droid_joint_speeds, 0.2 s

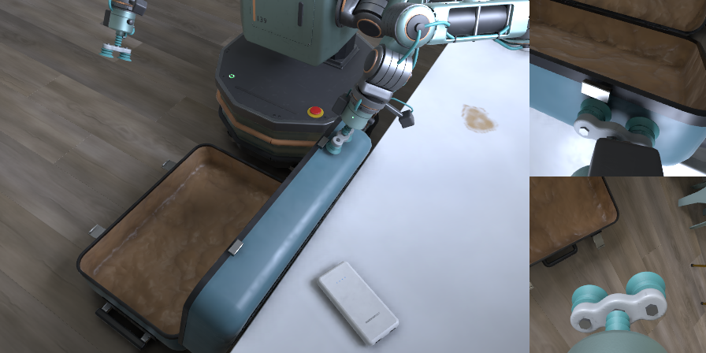R joints 165 10 19 122 16 -7 103, 549 -183 538, 61 8 -79, 79 -19 59, 40. L joints 155 67 44 124 67 -21 -124, 452 346 475, 31 -25 -92, -95 -2 -31, 0. Torso joints 59. Camera 1071 582 1145, -53 -36 -77, -56 83 -1

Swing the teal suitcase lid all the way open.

[0.06, 0.09, -0.09, 0.11, 0.08, 0.16, -0.11, 0.00, -0.03, 0.12, 0.03, -0.04, 0.05, 0.01, -0.09, 1.00, -0.004]
